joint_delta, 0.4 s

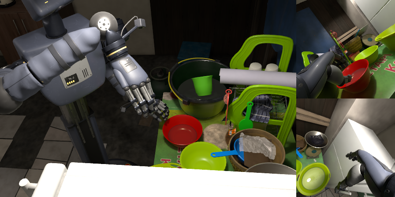R joints 117 11 -78 86 -101 99 -107, 524 37 1458, 0 0 -100, 100 0 0, 96, tips 15 -12 123, 21 106 124, 4 106 125, -13 107 122, -28 104 102. L joints -56 -1 9 100 22 37 -7, 208 332 898, 66 24 -72, -67 -26 -70, 30, tips 15 -25 125, 21 -69 126, 4 -69 125, -12 -70 122, -28 -72 109. Torso joints 900. Camera 1044 -268 2016, -62 39 -68, 61 79 -10

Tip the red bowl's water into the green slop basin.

R501500500499500500499500 L526506478400530650475500t500500500i500500500l500500500
